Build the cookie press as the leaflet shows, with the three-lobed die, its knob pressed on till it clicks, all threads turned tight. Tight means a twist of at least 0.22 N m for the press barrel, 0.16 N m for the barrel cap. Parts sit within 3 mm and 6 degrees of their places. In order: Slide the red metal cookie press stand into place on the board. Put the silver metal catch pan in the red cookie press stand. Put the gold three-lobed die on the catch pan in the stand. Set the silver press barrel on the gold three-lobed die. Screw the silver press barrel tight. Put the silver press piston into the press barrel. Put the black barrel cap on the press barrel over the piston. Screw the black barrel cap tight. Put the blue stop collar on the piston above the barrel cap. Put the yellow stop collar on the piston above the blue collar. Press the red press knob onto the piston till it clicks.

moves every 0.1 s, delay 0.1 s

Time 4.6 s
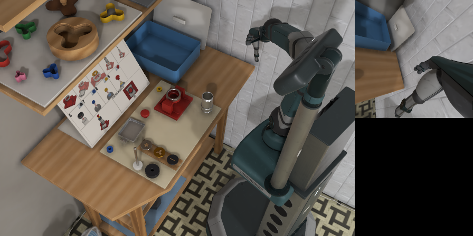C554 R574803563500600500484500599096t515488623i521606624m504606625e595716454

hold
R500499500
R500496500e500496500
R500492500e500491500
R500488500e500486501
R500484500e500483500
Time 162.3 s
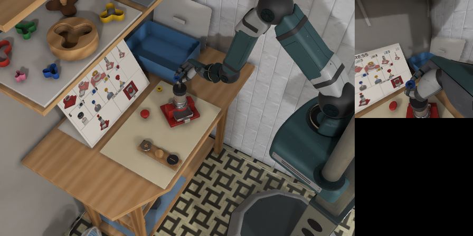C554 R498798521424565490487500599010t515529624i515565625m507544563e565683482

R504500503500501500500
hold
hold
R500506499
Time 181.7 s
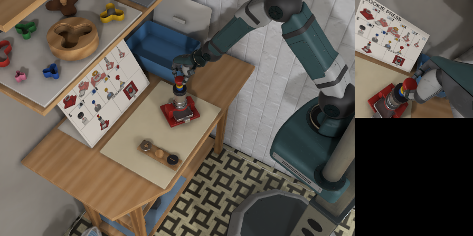C554 R497802521486598489433499575018t516523624i515569625m507544563e567679479

R501516500i508457478m500501499
hold
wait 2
R500511501
R500507501
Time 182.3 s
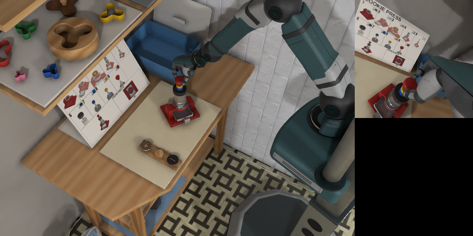C554 R497802521486598489433499575019t516523624i515569625m506545562e567679479

R500504501
R501501501t503534487i506466486
R501501501t501512497i502488497
Rt500499500i500501500
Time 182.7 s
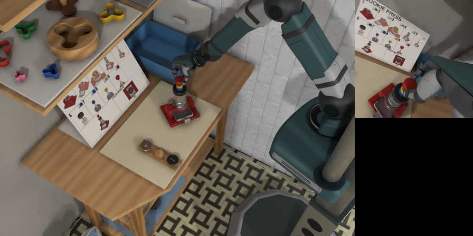C554 R497801521487599489433500575020t516522624i515569625m507545562e568679478

R500501500t500497500i500503500
Rt500496500i500505500
Rt499491500i500511500m500499505
Rt499491500m500498507
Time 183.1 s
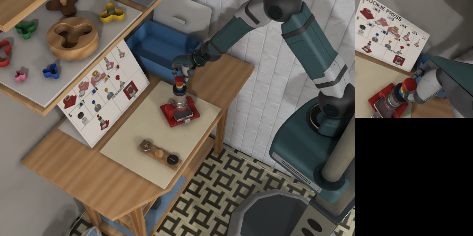C554 R497802521487599489433500575026t516519624i515573625m507545563e567679478

Rt499496500i500505500m500499508
Rm500499507
Rt500502500
R501498500t500495500i501505500m500500503
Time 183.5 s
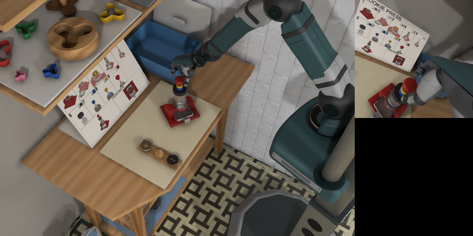C554 R497802521487599489433500575034t515513624i515580625m507543573e567679479

R503485501499502501500t500483500i501517500
R507474502498505503500t500475499i501524499
R513476501496512509500i500519498
R518484500494518514500
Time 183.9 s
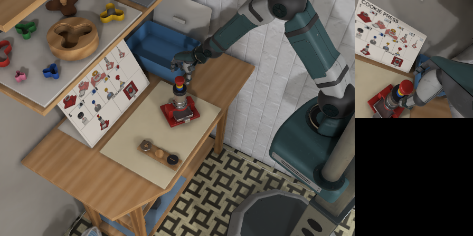C554 R500793521479597487441498581068t515491624i516604624m506544574e573673476

R520493499493520516500
R521498499492520517500
R520501499492519516500
R519502499493517516500
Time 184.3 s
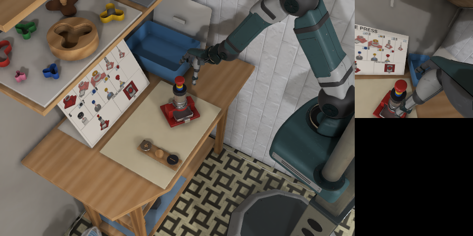C554 R507791521455588487465496594070t515488623i515603625m506544574e577670475

R516502499494514514500
R513501499495511511500
R507501500497506506500
R502501500
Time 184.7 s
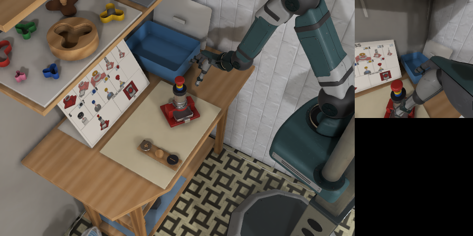C554 R512791520437577490484500599070t515488623i515603625m506544574e578671477

hold
R500500500
hold
hold
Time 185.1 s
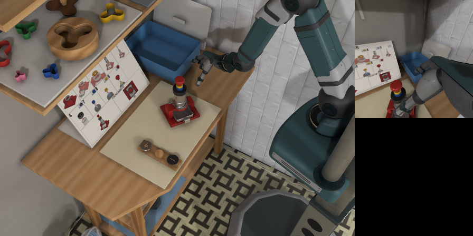C554 R512791520437577490484500599070t515488623i515603625m506544574e578671477

hold
hold
hold
hold
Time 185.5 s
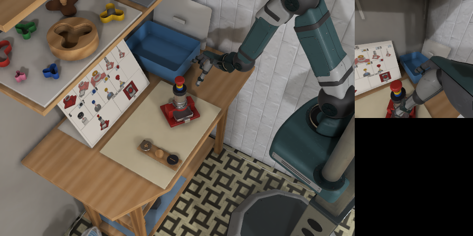C554 R512791520437577490484500599070t515488623i515603625m506544574e578671477

hold
hold
hold
hold
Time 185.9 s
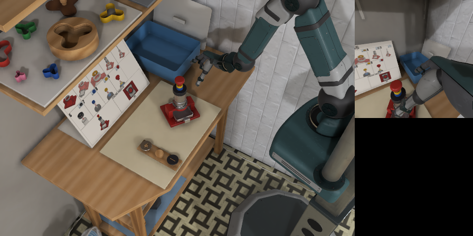C554 R512791520437577490484500599070t515488623i515603625m506544574e578671477

done
